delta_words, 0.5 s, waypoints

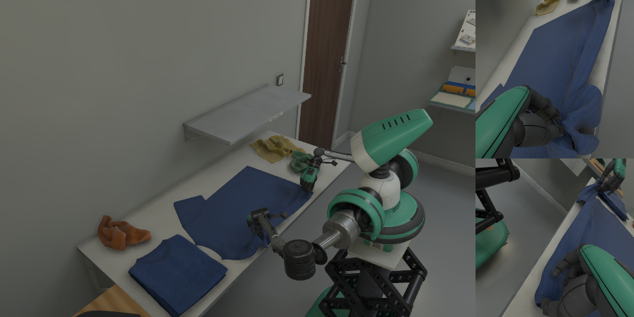R 375 1144 1480, 0 100 0, -57 0 -82, 22, tips 15 21 124, 15 72 125, 6 44 74, -10 40 66, -22 39 60. L 78 1089 1115, 0 100 0, 9 0 -100, 0, tips 16 -43 125, 22 -58 126, 5 -55 126, -12 -49 122, -27 -83 110. Base. Camera 1170, -1 53 85, 100 2 0

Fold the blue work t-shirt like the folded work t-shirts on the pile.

R left 1 down 12 close 3t501503500i500497500m500500500r500500500l500500500 L right 0t506455471i498525488m501515492 B500500500
